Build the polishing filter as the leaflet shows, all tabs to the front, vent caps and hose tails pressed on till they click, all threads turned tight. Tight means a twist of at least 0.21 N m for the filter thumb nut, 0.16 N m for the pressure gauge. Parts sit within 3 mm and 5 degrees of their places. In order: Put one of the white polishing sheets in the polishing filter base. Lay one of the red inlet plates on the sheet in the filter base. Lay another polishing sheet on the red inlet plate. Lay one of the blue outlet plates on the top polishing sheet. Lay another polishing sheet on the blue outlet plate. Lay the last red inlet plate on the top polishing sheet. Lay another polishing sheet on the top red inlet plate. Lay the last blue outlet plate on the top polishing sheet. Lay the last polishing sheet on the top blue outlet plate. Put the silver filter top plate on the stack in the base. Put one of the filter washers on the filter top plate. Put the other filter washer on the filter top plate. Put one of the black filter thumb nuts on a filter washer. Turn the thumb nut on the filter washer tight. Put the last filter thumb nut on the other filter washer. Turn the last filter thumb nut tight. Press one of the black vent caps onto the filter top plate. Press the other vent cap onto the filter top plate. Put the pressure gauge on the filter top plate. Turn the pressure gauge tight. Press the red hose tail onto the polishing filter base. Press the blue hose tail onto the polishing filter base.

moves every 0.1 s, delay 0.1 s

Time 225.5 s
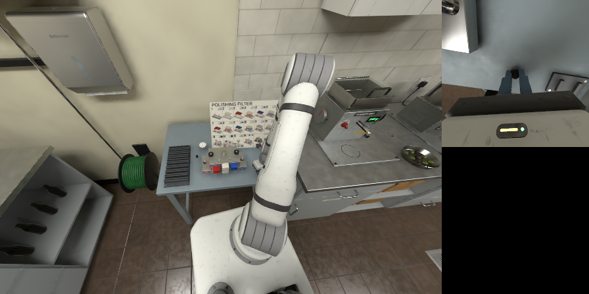C551 R557692357500600500594500535014e550543338

R483465503500493500500
R468461506500486500500
R460459508500483500500
R458460508500482501500
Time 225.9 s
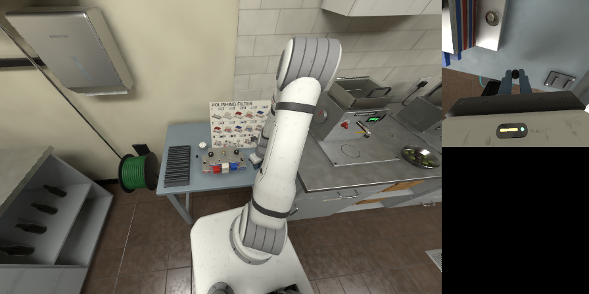C551 R548676359501600500588499548014e542533328

R455465508500481501500
R451471508500481501500
R447479509499481501500
R448486510499482501500
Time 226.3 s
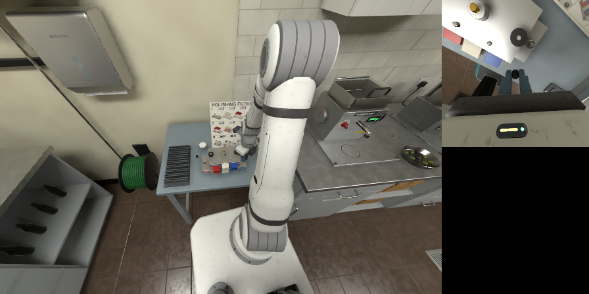C551 R525661363500600500569500572014e527524314

R459495508500486501500
R473501506500491501500
R487503503
hold
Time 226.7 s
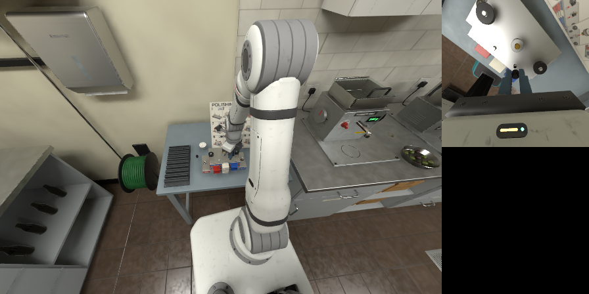C551 R512660366500600500558500581014e521524315

hold
hold
R500500500
R500501500
R500506500
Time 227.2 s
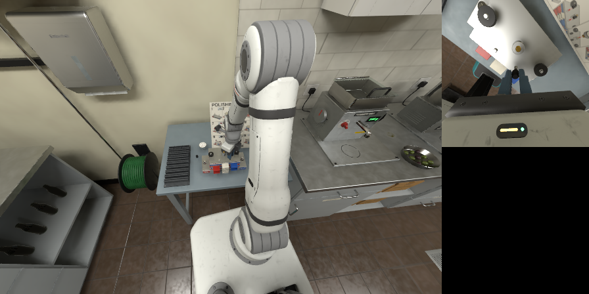C551 R512661366499600500558500581014e521525315

R501510501501500499500
R501510501
R500507500
R500505500
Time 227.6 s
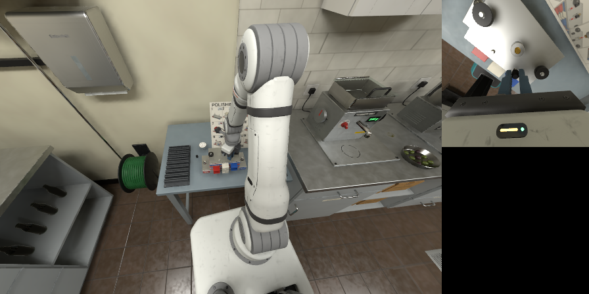C551 R512664366500600501558499581014e520526318

R500505500
hold
hold
hold
